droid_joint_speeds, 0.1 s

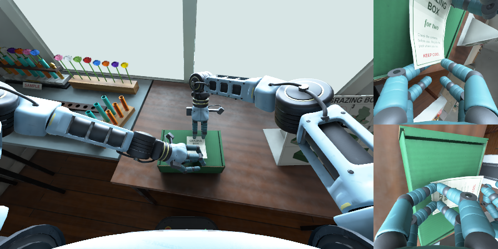R joints 85 7 -111 54 -62 88 44, 461 -50 95, -45 1 -89, -89 1 45, 0, tips 19 -4 130, 19 7 131, -19 7 132, -19 -3 130. L joints 94 35 -131 122 -140 6 46, 337 -41 113, 3 -78 -63, 26 -60 76, 14, tips 18 16 131, 19 -15 131, -19 -15 131, -19 15 131. Torso joints 743. Base. Head 0 54. Camera 127 1 634, 59 0 -81, 0 -100 0

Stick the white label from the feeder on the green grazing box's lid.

[0.04, 0.03, 0.02, 0.05, 0.01, 0.03, 0.03, 1.00, 0.000, 0.000, 0.000, 0.000, 0.000, 0.000, 0.000, 0.000, 0.000, 0.000, 0.000, 0.000, -0.03, 0.27, 0.05, 0.27, 0.24, 0.15, -0.38, 0.87, 0.000, 0.000, 0.000, 0.000, 0.000, 0.000, 0.000, 0.000, 0.000, 0.000, 0.000, 0.000, -0.022, 0.000, 0.000, 0.00, 0.00, 0.00]
